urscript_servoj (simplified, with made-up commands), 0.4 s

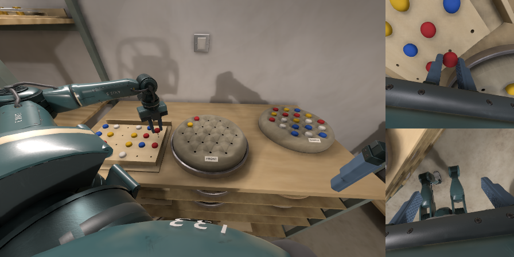R joints 119 44 -87 122 -60 98 -99, 323 -141 272, 0 0 -100, 0 -100 0, 110. L joints 94 89 -97 109 -91 88 -92, 363 453 91, -1 0 -100, 92 -39 -1, 26. Torso joints 357. Base. Head 36 40. Camera 98 51 474, 62 45 -64, 59 -80 0
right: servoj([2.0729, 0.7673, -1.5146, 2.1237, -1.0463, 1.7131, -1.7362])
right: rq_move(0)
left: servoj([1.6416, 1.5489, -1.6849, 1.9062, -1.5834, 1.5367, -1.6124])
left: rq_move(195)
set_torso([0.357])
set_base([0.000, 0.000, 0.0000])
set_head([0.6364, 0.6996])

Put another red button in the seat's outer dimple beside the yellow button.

right: servoj([2.0687, 0.7690, -1.5174, 2.1280, -1.0517, 1.7088, -1.7356])
left: servoj([1.7572, 1.3970, -1.6436, 1.8868, -1.5035, 1.6760, -1.4774])
left: rq_move(255)
set_torso([0.359])
